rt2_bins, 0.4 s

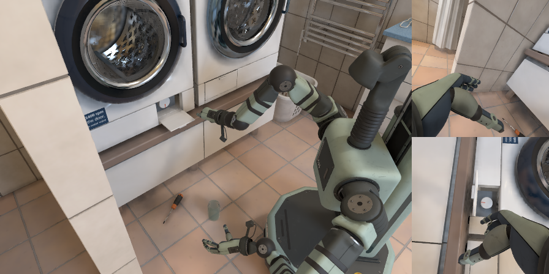R 570 -331 574, 16 -72 -67, 94 -10 32, 53, tips 13 -5 104, 13 83 105, 5 37 63, -8 34 55. L 484 135 373, 60 -72 -34, -74 -67 12, 81, tips 13 10 103, 18 -89 104, 3 -89 105, -11 -90 102. Camera 443 700 1380, 9 -74 -67, -99 -12 -1

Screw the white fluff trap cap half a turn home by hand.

0 149 134 140 98 154 170 87 128 128 128 128 128 128 128 128 128 128 128 128 128 128 128 128 128 128 0 128 128 128 128 128 128 128 128 128 128 128 128
